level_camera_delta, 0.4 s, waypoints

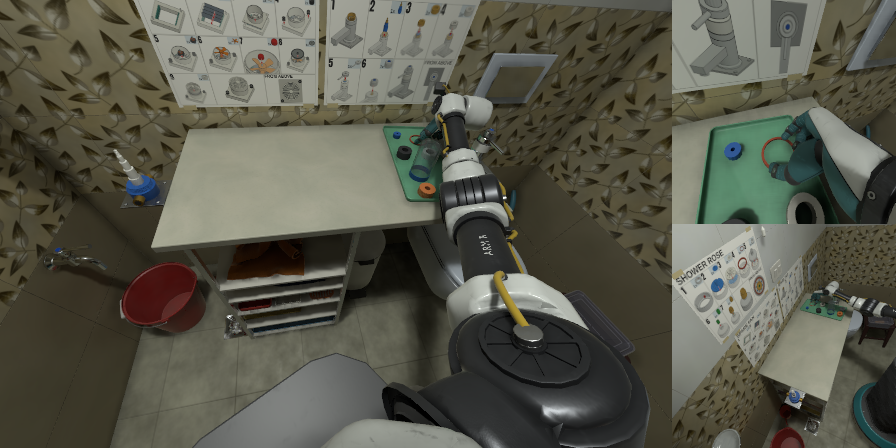R 320 453 750, -43 87 25, 50 0 87, 26, tips 16 18 125, 15 75 125, 6 43 74, -10 40 66, -22 39 59. Base. Head -34 45. Camera 474, 6 78 62, 100 -7 0

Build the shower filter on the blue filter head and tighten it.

R498496499500500500484t500508498i501492499m500500497r500500497l501500497 B500500500
